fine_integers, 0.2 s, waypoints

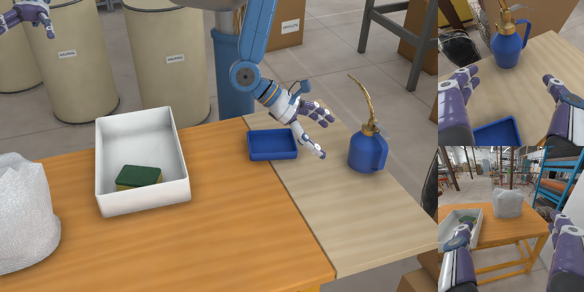R 630 -234 1125, 84 51 -18, 53 -84 9, 126, tips 0 -75 146, 12 74 147, -12 74 147. L 482 533 937, -16 79 -60, 98 20 0, 110, tips 0 64 146, 12 -62 147, -12 -63 147. Camera 1258 711 1537, -67 -40 -63, -48 88 -5
62958,-23355,112481,-21025,-6926,-17998,12610,0,-7491,14558,1151,7368,14672,-1152,7368,14672,48163,53342,93742,-14722,-17913,-7335,10963,0,6412,14563,1151,-6249,14688,-1152,-6272,14672

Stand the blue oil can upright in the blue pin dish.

62927,-23335,112443,-21022,-6924,-17982,12610,0,-7487,14560,1151,7360,14675,-1152,7360,14675,47233,54441,93078,-14156,-18181,-7191,10999,0,6412,14565,1151,-6345,14676,-1152,-6301,14666
